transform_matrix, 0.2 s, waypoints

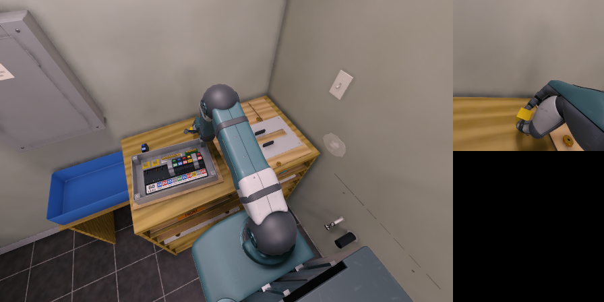R 737 23 103, 43 37 -82, 84 -51 21, 11, tips 15 29 124, 16 65 125, 7 45 63. Base. Head -24 54. Camera 6 142 870, 54 -24 -81, -41 -91 0
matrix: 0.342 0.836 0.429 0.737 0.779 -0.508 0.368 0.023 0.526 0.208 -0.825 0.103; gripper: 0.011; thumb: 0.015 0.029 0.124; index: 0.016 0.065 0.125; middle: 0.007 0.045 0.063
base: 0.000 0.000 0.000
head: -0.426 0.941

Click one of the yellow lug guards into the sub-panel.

matrix: 0.271 0.876 0.398 0.722 0.801 -0.435 0.411 0.084 0.533 0.208 -0.820 0.118; gripper: 0.000; thumb: 0.017 0.045 0.119; index: 0.018 0.049 0.120
head: -0.425 0.940
